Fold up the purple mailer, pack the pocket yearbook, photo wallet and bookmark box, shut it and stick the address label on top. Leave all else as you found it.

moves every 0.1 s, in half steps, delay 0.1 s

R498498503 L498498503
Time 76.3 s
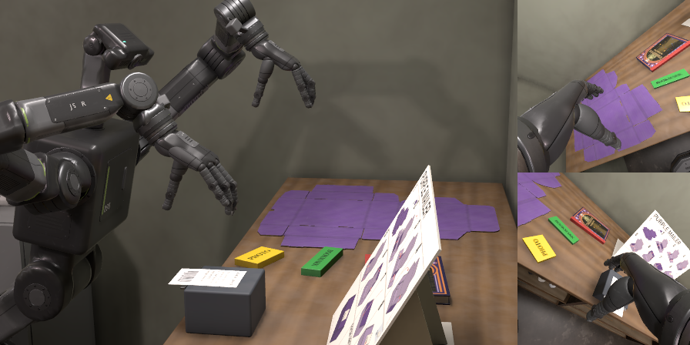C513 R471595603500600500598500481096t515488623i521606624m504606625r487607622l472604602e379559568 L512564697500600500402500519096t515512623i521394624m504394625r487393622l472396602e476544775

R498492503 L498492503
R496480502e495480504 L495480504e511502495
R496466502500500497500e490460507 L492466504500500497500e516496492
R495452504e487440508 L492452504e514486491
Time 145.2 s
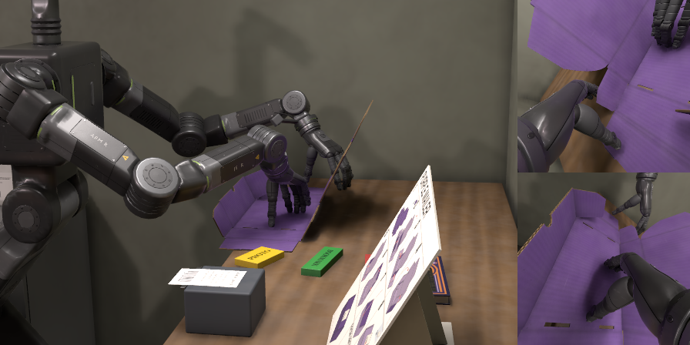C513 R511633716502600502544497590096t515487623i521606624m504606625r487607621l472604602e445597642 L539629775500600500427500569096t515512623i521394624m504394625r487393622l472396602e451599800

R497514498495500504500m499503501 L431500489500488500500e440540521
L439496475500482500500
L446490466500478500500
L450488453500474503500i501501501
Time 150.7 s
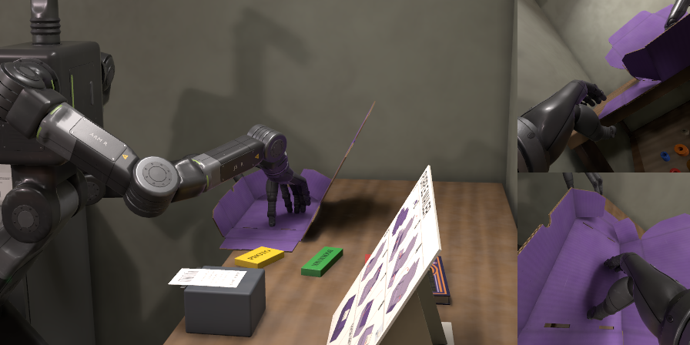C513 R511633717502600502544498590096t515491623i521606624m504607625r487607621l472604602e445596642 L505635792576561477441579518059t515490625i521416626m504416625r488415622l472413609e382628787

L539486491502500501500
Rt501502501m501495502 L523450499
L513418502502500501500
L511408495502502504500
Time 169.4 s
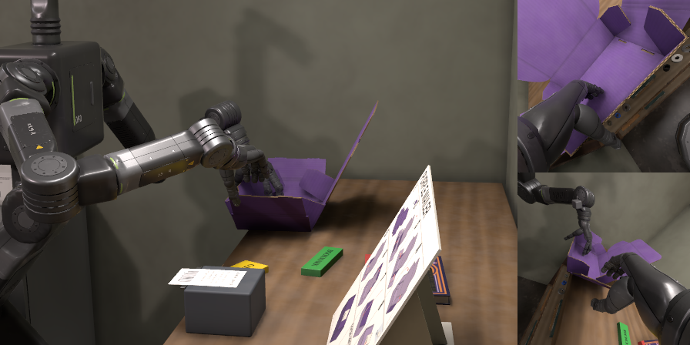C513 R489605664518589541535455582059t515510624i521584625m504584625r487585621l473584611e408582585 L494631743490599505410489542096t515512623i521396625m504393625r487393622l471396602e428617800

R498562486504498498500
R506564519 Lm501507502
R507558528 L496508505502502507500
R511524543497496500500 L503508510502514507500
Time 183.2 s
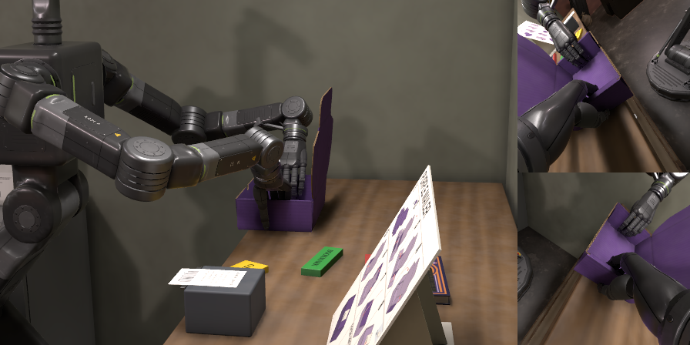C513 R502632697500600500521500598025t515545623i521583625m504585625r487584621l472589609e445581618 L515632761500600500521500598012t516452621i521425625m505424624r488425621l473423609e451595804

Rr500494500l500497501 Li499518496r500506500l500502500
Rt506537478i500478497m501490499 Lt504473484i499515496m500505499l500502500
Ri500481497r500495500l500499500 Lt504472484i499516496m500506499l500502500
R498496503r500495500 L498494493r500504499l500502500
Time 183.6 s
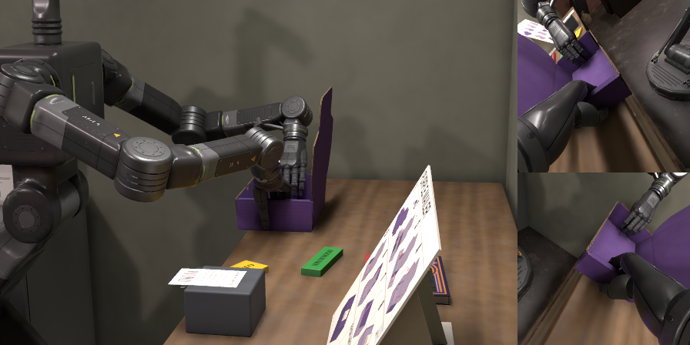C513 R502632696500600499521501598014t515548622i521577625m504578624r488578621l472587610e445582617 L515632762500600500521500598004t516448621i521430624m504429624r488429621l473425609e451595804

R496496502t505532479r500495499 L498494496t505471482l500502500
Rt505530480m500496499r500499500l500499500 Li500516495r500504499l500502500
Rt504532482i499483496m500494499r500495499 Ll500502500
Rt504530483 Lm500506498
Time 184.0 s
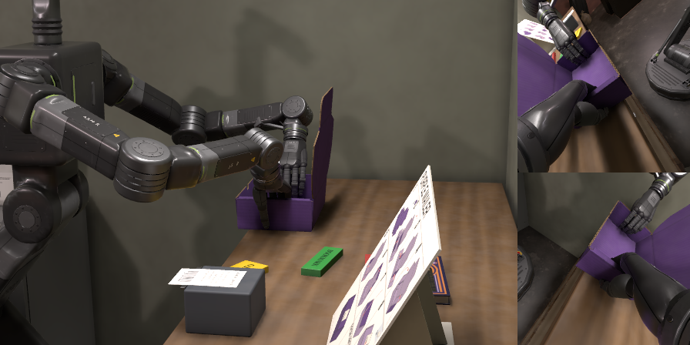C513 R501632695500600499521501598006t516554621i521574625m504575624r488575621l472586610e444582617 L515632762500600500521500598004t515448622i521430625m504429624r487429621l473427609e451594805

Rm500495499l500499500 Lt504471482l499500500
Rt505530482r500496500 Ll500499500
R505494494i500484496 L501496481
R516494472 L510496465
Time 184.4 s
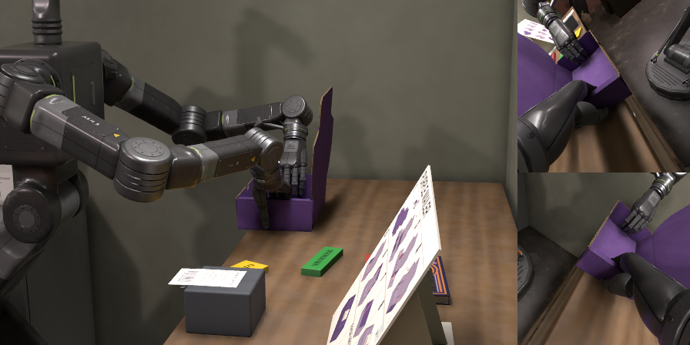C513 R501632695500600499521501598004t515555622i521573625m504574624r487574621l472585610e444582617 L516632762500600501521499598004t515448622i521430625m504429624r487429621l473428609e451594805

R525494452i500483496l500499500 L518496451
R530496445503502500500 L522494446t504473483r501505499l500501500
R530496442t504528482 L520496448
R528496441m500494498r501494499 L521496451
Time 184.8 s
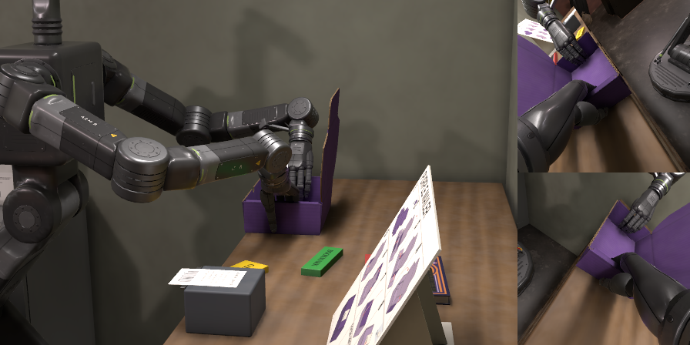C513 R506632686500600500521500598004t516556622i521574625m504575624r487575622l472585610e443581615 L519632754500600500521500598003t515447621i521429625m504429624r488429621l473428609e455594799

R523496452 L520498453t503473485i500519495m500508497l500501500
R513496472 L520498455
R503496490 L516498465
hold
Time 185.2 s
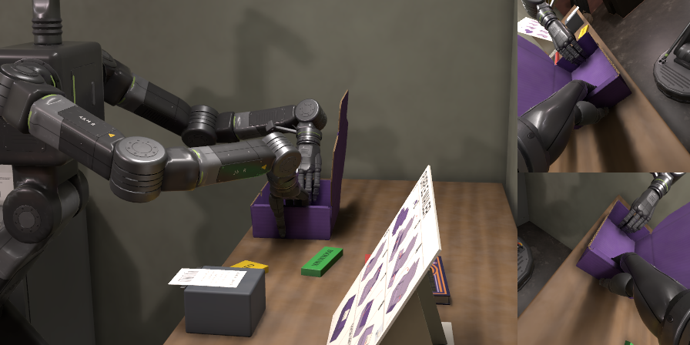C513 R510632678500600499521501598004t516555622i521573625m504575624r488575622l472585609e443581613 L524632746500600500521500598003t515448622i521430625m504429624r488429621l473429609e460593792

Rr500496499 Lt504471483i499517495
Rm500495499r500497499
hold
Rt503522488i499487497m500496499 Lt503477488i500513496m500505498r500504499
Rt501508496i500496499m500499499r500499500 Lt501492496i500504499m500502499r500501500
Rt500499500i500501500m500501500r500501500l500501500 Lt500501500i500499500m500499500r500499500l500499500
Rt500499500l500502500 Lt500501500r500498500l500498500
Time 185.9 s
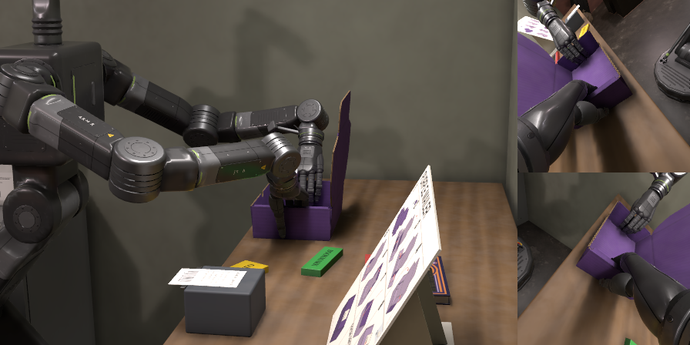C513 R510632678500600500521501598005t516554622i521573625m504574624r488574621l473584610e442581613 L524632745500600501521499598004t515449623i521430625m504430624r488430621l473429609e461592790

R498496506t500499499i500502500m500503500r500502500l500503500 Lt500501500i500498500m500497500r500497500l500497500
Rt500500499i500503500m500503500r500503500 Lt500500499i500497500m500497500r500497500l500497500
Rt500494498i500506500m500506500r500506500l500505499 L498498496t500507499i500494500m500494500r500494500l500494500
Rt501480499i500511500m500511501r500511500l500508497 Lt500523500i500488500m500488501r500490500l500490500
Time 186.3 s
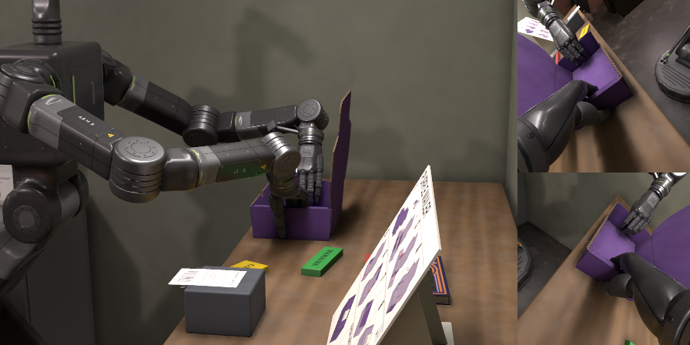C513 R510632678500600500521500598012t515550623i521575625m504577624r488576622l472588610e443581613 L524632744500600500521500598011t515453624i521428625m504427624r488427621l473426609e461592790

Rt501468499r500508500l500508497 Lt500532499i500491500m500490501r500492500l500493500
Rt500473501i500505500m500505500r500504500l500504499 Lt500523500i500495500m500495501r500496500
R498492499t499485502i500499500m500499500r500498500l499502499 L498492499t500510500i500501500m500501500r500501500l499502500
R500466503t499496502i500497500m500497500r500496500l500499501 L498466496t500500501i500503500m500503500r500503500l499503500
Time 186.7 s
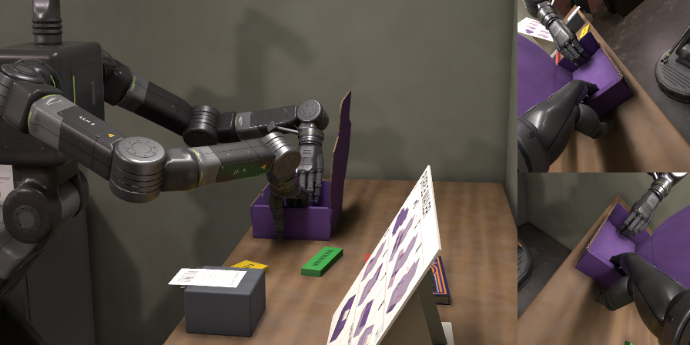C513 R510632679500600500521500598048t516523622i521586625m504587625r488586622l473595607e443581613 L524632744500600500521500598048t515480623i521418625m504416625r488418621l473418609e461592790

R504436505i500496500m500496500r500496500l500497501e514466498 L498434493i500504500m500504500r500505500l499504500
R504416508i500495500m500496500r500496500l500496502 L497414490i500505501m500504501r500505500l500504500
R502418501500498500500i500495500m500496500r500496500l500496501 L498418493i500505500m500504500r500504500
R493432485i500495500m500496500r500495500 L499432514i500504500m500505500l500501500
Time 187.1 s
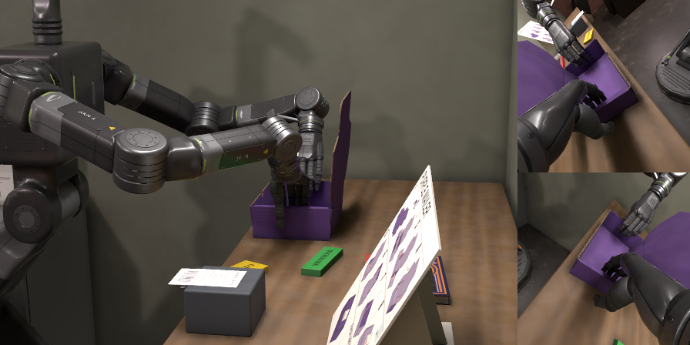C513 R511622680500600500521500598049t515519624i521582625m504583625r488581622l473590609e444575612 L524622743500600500521500598044t515481624i521422625m504421625r488423622l472422609e462589790

R489452467i500496500m500496500r500495500l500498500 L501452533
R490486470i500496500m500495500l499497500 L500484530
R492510487m500495500 L499510512
R497524498l500496500 L497524500
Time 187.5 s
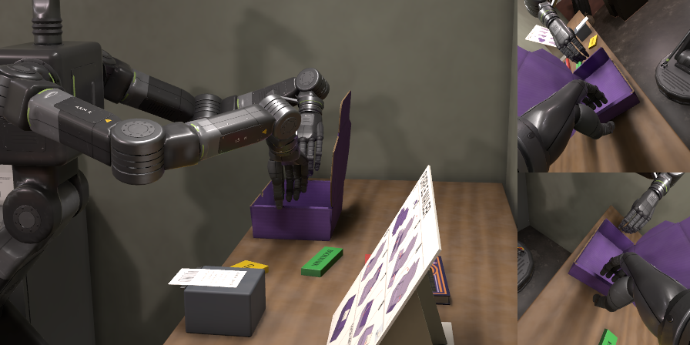C513 R510613675500600500520500598043t515519624i521576625m504578625r488576622l473588609e444572609 L525612747500600500521500598040t515481624i521426625m504425625r488425622l472423609e464585792

R498524499l500495500 L498524499500498500500
R498524499l500494500 L497520500
R497530498497500500500l500495500 L499522502
Rl500495500 L499522502
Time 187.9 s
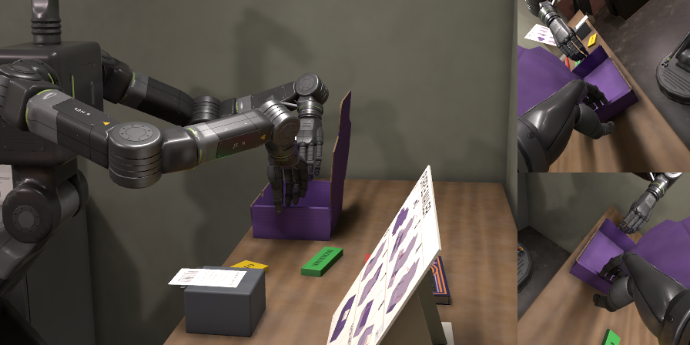C513 R510615676501600502521498598040t515519624i521573624m504574625r488575622l472582609e443573609 L524616747501600499521501598039t515481624i521426625m504426624r488425622l472423609e463587792

R498530496i500502501 Lm500498502
Ri500502502m500501501 Lm500497503
Lm500497504
Rm499501502 Lm500496504
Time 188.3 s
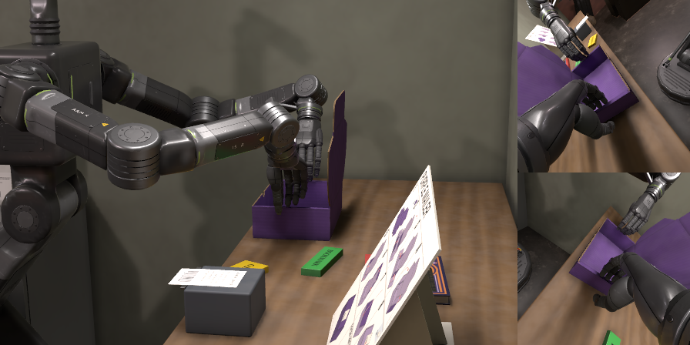C513 R510615676501600503521497598039t515519624i521573624m504574624r488575622l472577609e443574609 L524616746501600498521502598039t515480624i521426625m504428623r488425622l472423609e463587792

Lm500496505
Ri499503501 Lm500495505
R494514488494508501500t500494500i500510501m500507501r500505500l500505500 L500510503503492502500t500506500i500494500m500487504r500494500l500494500
R486486475500522500500t500490500i500516501m500514501r500510500l501508500 L500484503502478501500t500510500i500490500m501486500r500490500l500491500
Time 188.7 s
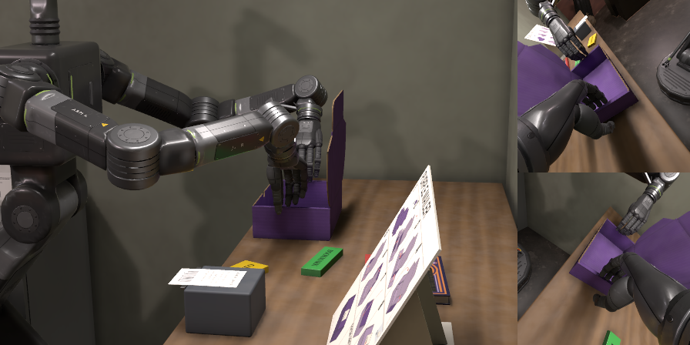C513 R510615676501600503520497598039t515519624i521573625m504574625r488575622l472577609e443574609 L524617746501600499521501598041t515480624i521424625m504423627r488425622l472423609e463588792

R470460453504534498500i500517500m500514500e451480432 L498466503500466500500i500490500m500491498r500490500
R454440434508536493500i500508499 L489456502498460499500t500506500i500494500m500498498r500495500
R438440418508532493500i500498499m500500499l499503500 L482456501498460499500i500499500m500503498l500498500
R432452406509528494500m500496500l499502500 L480458503498458499500i500501500l500499500
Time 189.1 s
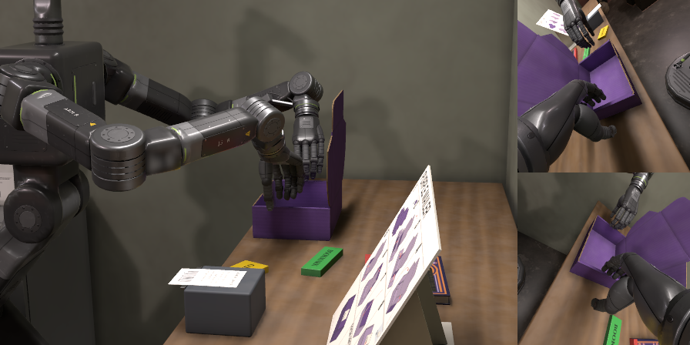C513 R505609668504600505538494592064t515510624i521590626m504588626r488585622l473585609e434571598 L524613747500600499501501600061t515490624i521414625m504413626r488415622l472414609e460589797

R433462405508526496500i500496500 L480460503498460499500i500502500
R435472403507522498500 L480464503498460499500i500501500m500501500e474506536
R435476406506520499500 L476466505497460498500
R433480402506518499500 L472466507496460499500
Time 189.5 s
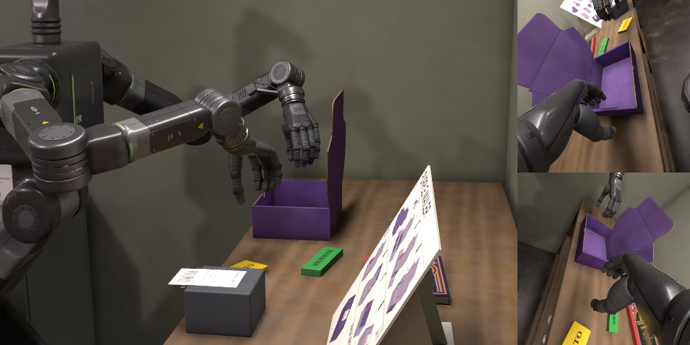C513 R492601650509599510554487583061t515509624i521585625m504585626r488585622l472587609e413568582 L521605748502600498474502596060t515491624i521416625m504415625r488415622l472413609e455591803

R432482403506516499500 L468466506497460500500
R432484403504516498500 L467468508497460500500
R432486403504516498500 L462470507498460499500
R432488403504514498500 L460470511498460499500
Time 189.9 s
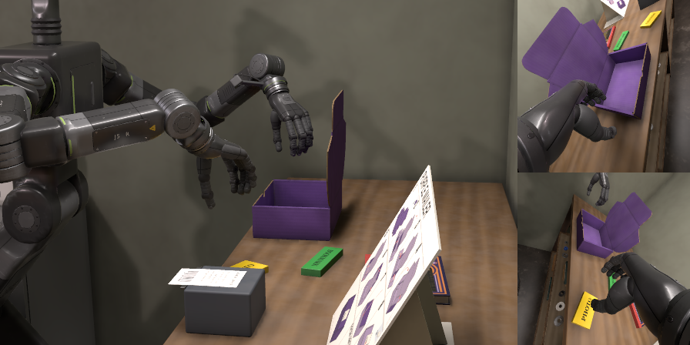C513 R479598631512599512563483576061t515509624i521584625m504584626r488585622l472587609e390561574 L515599749503600497448504586060t515491624i521416625m504416625r488415622l472413609e449592809

R433488402504514498500 L456470510498460499500
R433488405504512498500 L455474511497460500500
R447492424503510500500 L452474512497460500500
R471496459 L449474512497460500500
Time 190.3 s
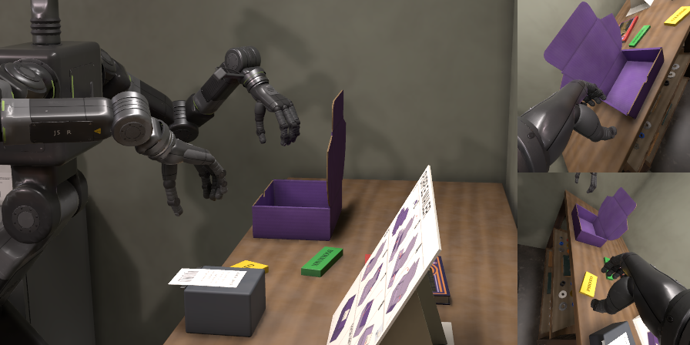C513 R466596612515598514570480569060t515509624i521584625m504584626r488585622l472587609e369549573 L507594750505600497427506568060t515491624i521416625m504416625r488415622l472413609e444592815

R493498490 L459480509498468499500
L478492506
hold
hold
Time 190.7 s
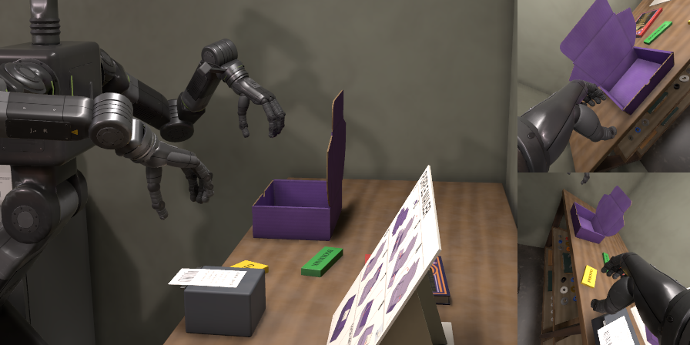C513 R462595606515598514571479567060t515509624i521584625m504584626r488585622l472587609e364545574 L499590752507600496414508551060t515491624i521416625m504416625r488415622l472413609e441592818

L502500501499500502500
hold
hold
hold
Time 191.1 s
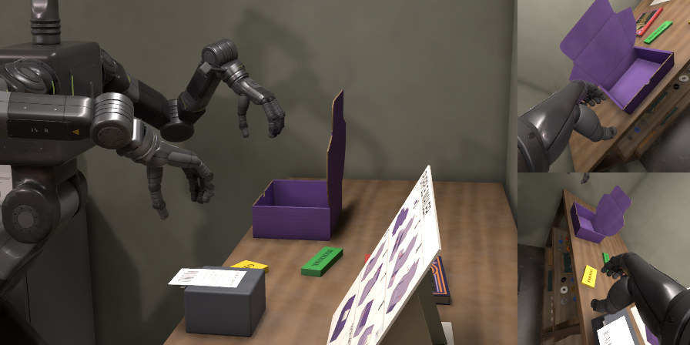C513 R463595606515598514571479567060t515509624i521584625m504584626r488585622l472587609e364545573 L499590752506600496414508551060t515491624i521416625m504416625r488415622l472413609e441592818

L502500504
R500498503 L501500506
L501500506502500501500
hold
hold
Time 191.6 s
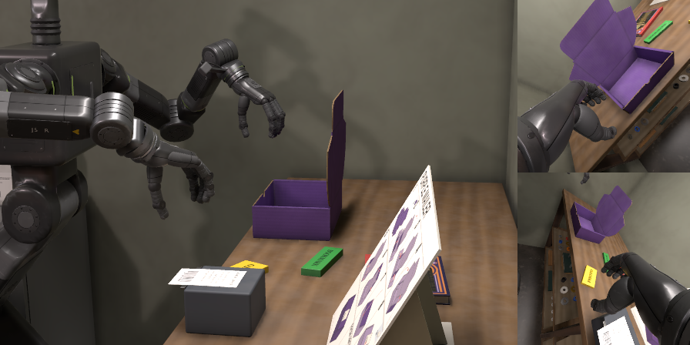C513 R463595606515598514571479567060t515509624i521584625m504584626r488585622l472587609e364545573 L499590753506600497414507551060t515491624i521416625m504416625r488415622l472413609e441592818

hold
B501497501
B503489503
R500500500 B507476507
B511463510
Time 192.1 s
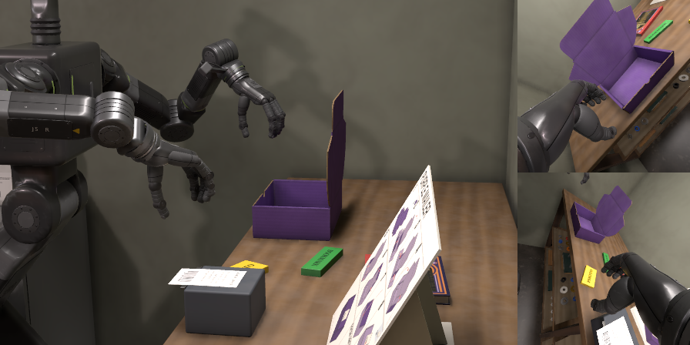C513 R463595606515598514571480567060t515509624i521584625m504584626r488585622l472587609e365545572 L499590752506600496414507551060t515491624i521416625m504416625r488415622l472413609e441592816

B514453514
B516445516
B517442517
B517443516
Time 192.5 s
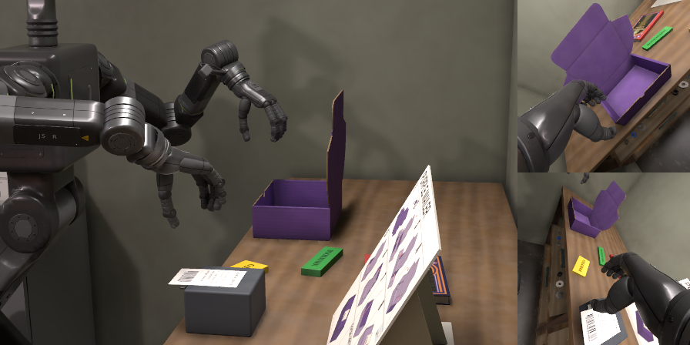C513 R469595589515598514569479570060t515509624i521584625m504584626r488585622l472587609e372545553 L500590737506600497412507548060t515491624i521416625m504416625r488415622l472413609e440592799

B516447515
B514454513
B511464511
B507476507
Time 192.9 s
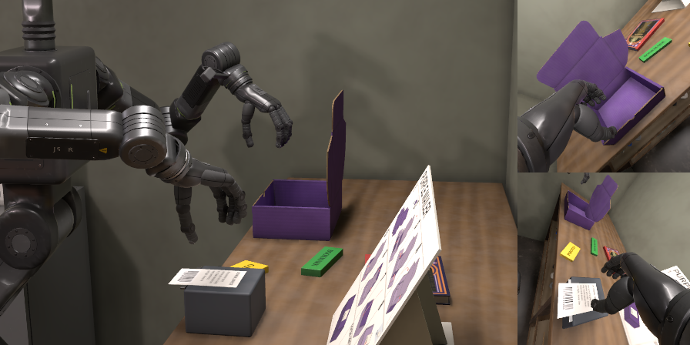C513 R478595570514598515565479573060t515509624i521584625m504584626r488585622l472587609e383545529 L502590719506600497410507544060t515491624i521416625m504416625r488415622l472413609e439592779

hold
hold
hold
hold
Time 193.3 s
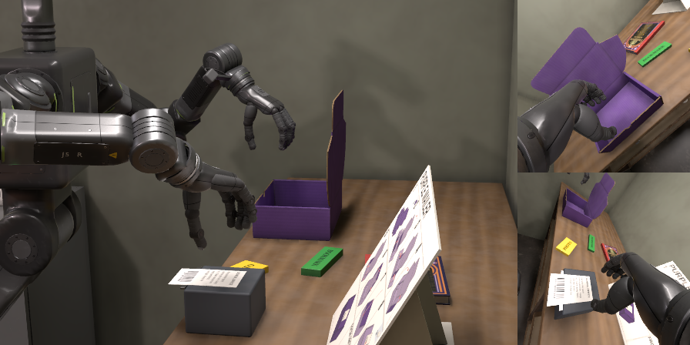C513 R481595565514598515564479574060t515509624i521584625m504584626r488585622l472587609e386545523 L503590714506600497410507543060t515491624i521416625m504416625r488415622l472413609e439592774

hold
hold
hold
hold
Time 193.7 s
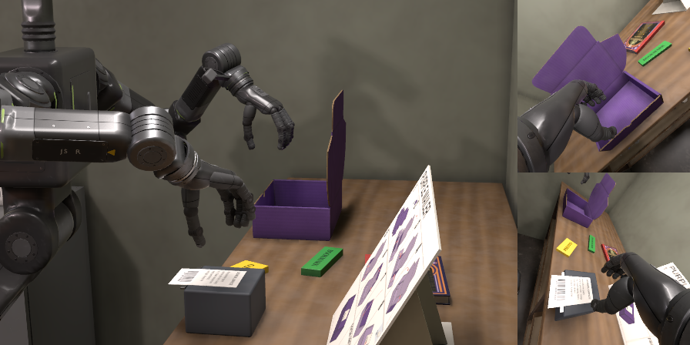C513 R481595565514598515564479574060t515509624i521584625m504584626r488585622l472587609e386545523 L503590715506600497410507543060t515491624i521416625m504416625r488415622l472413609e439592774

hold
L510508463t500503500i500498500m500497500r500498500l500498500
L518516421500498503500t500508500i500492500m500492500r500492500l500494498
L514520389502498504500r500493500l500494498
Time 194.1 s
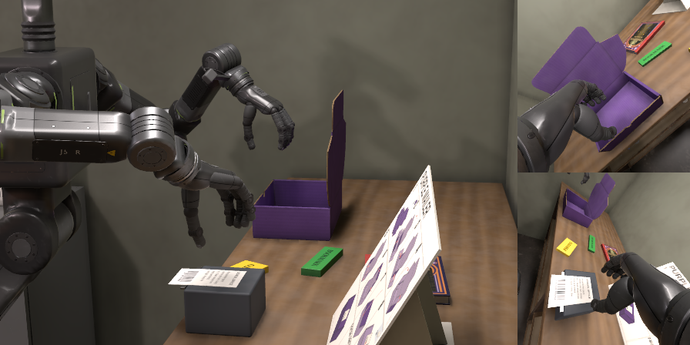C513 R480595565514598515564480574060t515509624i521584625m504584626r488585622l472587609e386545523 L503590713506600497410507543061t515491624i521415625m504415625r488414622l472412609e441592773

L504520389
L497522389500500503500
L496524393l500499500
L499524393500500503500
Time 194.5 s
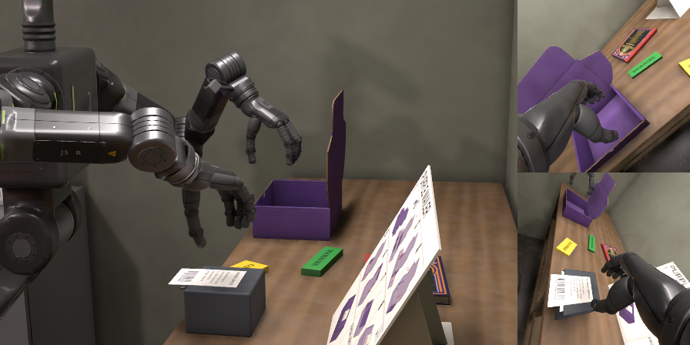C513 R481595565514598515564480574060t515509624i521584625m504584626r488585622l472587609e386545523 L505595691504600498409504542075t515498624i521408625m504408625r488408622l472407607e453596757

L505526395
L513526393
L521528396500498500500
L531528399
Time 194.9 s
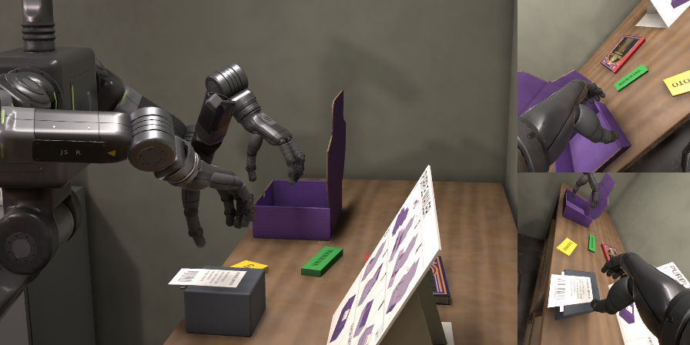C513 R481595565514598515564480574060t515509624i521584625m504584626r488585622l472587609e386545523 L506600669502600499409502542076t515499624i521408625m504408625r488408622l472406607e460598740

L541530403500500503500e528484424
L553530410499500502500e532470436
L566528419e529468437
L578528431500498500500e522472432
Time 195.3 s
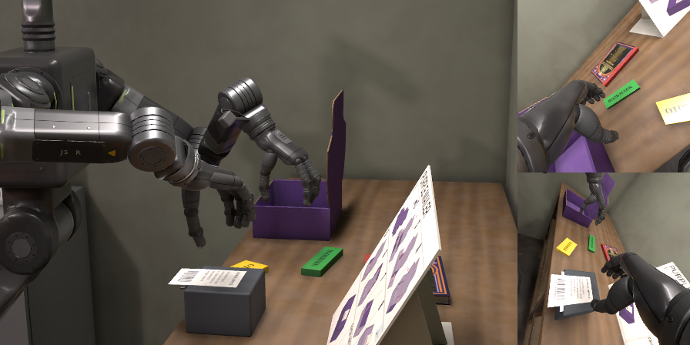C513 R481595565514598515564479574060t515509624i521584625m504584626r488585622l472587609e386545523 L513606649500600500409500541076t515499624i521408625m504408625r488408622l472406607e466596725

L580526442e518474431
L555516466e512482457
L524506488
hold
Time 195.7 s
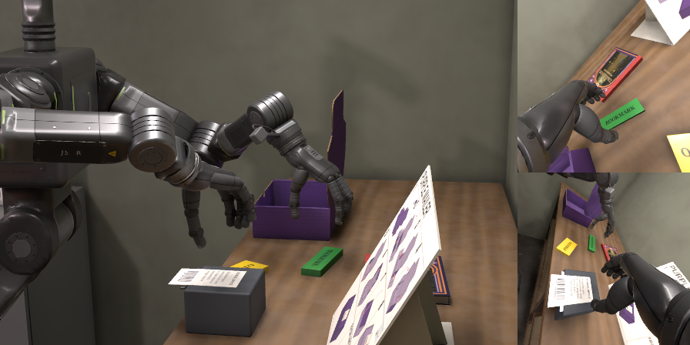C513 R481595565514598515565480574060t515509624i521584625m504584626r488585622l472587609e386545523 L527612637499600501409499541076t515499624i521408625m504408625r488408622l472406607e470590713

R498496503
hold
hold
L500532503t500496500i500503500m500503500r500503500l500502501
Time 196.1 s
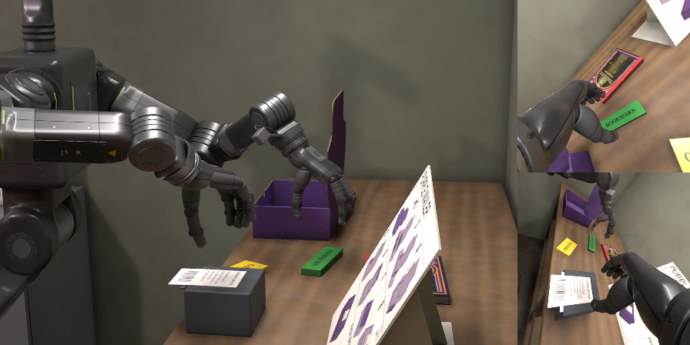C513 R481595565514598515564480574060t515509624i521584625m504584626r488585622l472587609e386545523 L528611637500600500409500540076t515499624i521408625m504408625r488408622l472406607e470590713

L501566506t500494500i500505500m500505500r500505500l500504502
L501588508t500494500i500505500
L502578507t500494500i500505500m500505500r500505500l500504501
L500568503t500495500i500505500m500505500r500505500l500506500
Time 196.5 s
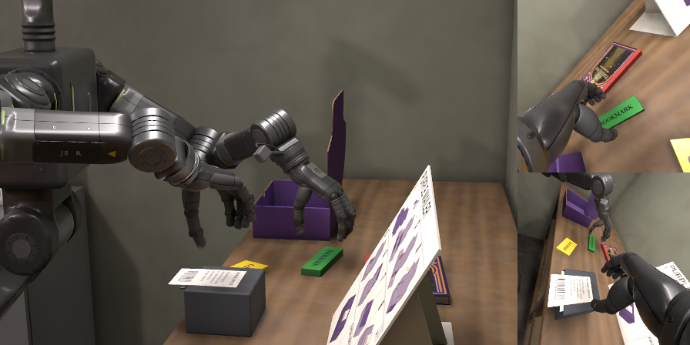C513 R481595565514598515565480574060t515509624i521584625m504584626r488585622l472587609e386545523 L528622638500600500409500540067t515494624i521412625m504412625r488412622l472410609e467595714

L499554502t500495500i500505500m500505500r500505500
L497532500t500495500i500505500m500505500r500505500l500505500
Lt500496500i500505500m500505500r500505500l500505500
Lt500496500i500505500m500505500r500505500l500506500
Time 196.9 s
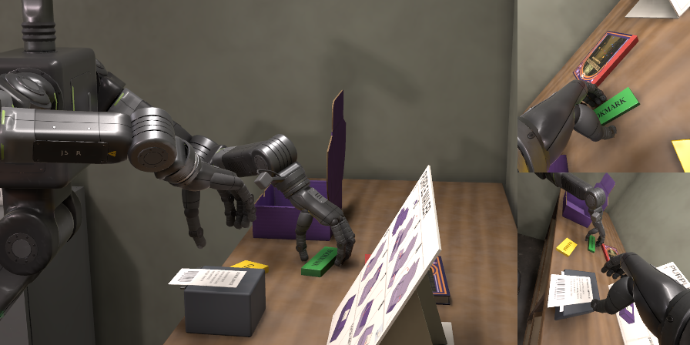C513 R481595565514598515564480574060t515509624i521584625m504584626r488585622l472587609e386545523 L528633638500600500409500541055t515488624i521418625m504418625r488417622l473416609e464599714

Lt500496500i500505500m500505500r500505500l500505500
Lt500496500i500505500m500505500r500505500l500505500
Lt500496500i500505500m500505500r500505500l500506500
Lt500496500i500505500m500505500r500505500
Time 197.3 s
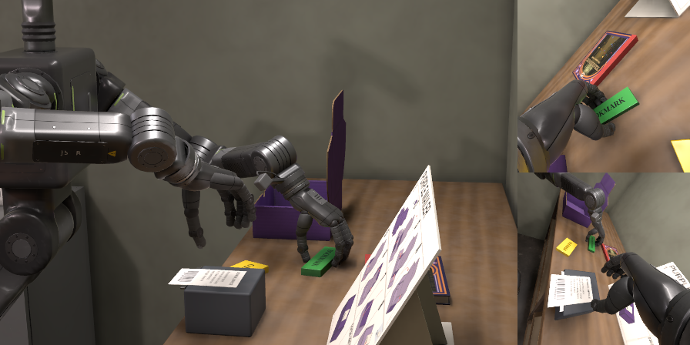C513 R481595565514598515565480574060t515509624i521584625m504584626r488585622l472587609e386545523 L528633638500600500409500540045t515484624i521424625m504424625r488424622l473422609e464600714

Lt500496500i500505500m500505500r500505500l500505500
Lt500496500i500505500m500505500r500505500l500505500
Lt500501500i500505500m500502500r500505500l500505500
Lt500494499i500502499r500501500l500503500
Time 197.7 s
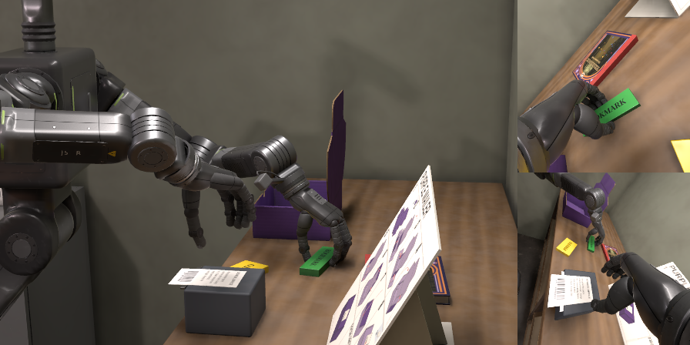C513 R481595565514598515564479574060t515509624i521584625m504584626r488585622l472587609e386545523 L528633638500600500409500540037t515481624i521429625m504429626r488429622l473429609e464600714

Lt500486498i500504499m500502499r500501500
Lt501480496i500506498m500504498r500502499
L500486503i500508498
L500466503t500482496i500510498m500506498l500501500
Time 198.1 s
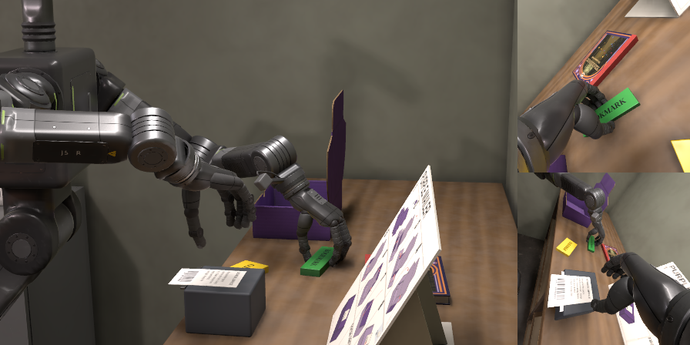C513 R481595565514598515564479574060t515509624i521584625m504584626r488585622l472587609e386545523 L528633638500600500409500540035t516480624i521429625m504429625r488430622l473432609e464600714

L500436503
L499408502
L499388502e530450492
L498382499e533442489
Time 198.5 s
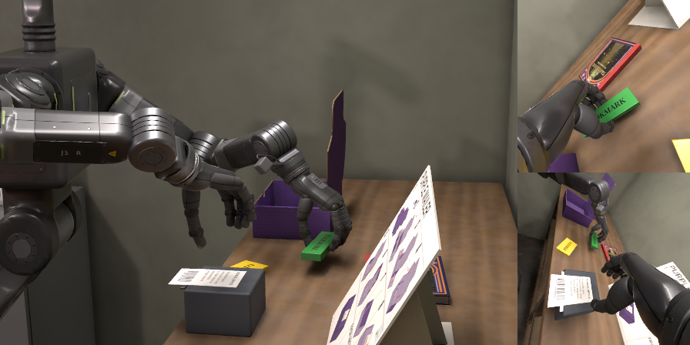C513 R481595565514598515564480574060t515509624i521584625m504584626r488585622l472587609e386545523 L528623638500600500408500540035t516479624i521429625m504430625r488430622l473433609e467596714

L499406502
L499450502
hold
hold
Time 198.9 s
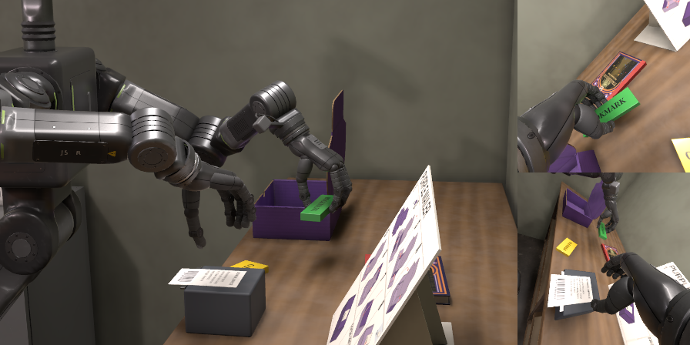C513 R481595565514598515564479574060t515509624i521584625m504584626r488585622l472587609e386545523 L528605638500600500409500540035t516479624i521429625m504430625r488430622l473433609e471587713

hold
L460484518500498500500
L423470538e497508548
L403464558500496500500e503492581
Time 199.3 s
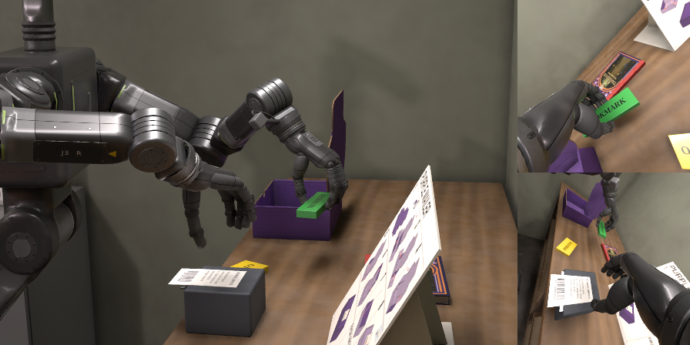C513 R481595565514598515564480574060t515509624i521584625m504584626r488585622l472587609e386545523 L524604639500600500408500540035t516479624i521429625m504430625r488430622l473433609e471588713

L410470573e502480593
L422478587e491490590
L435484596500498503500e480504589
L452490606t498483496m500505499
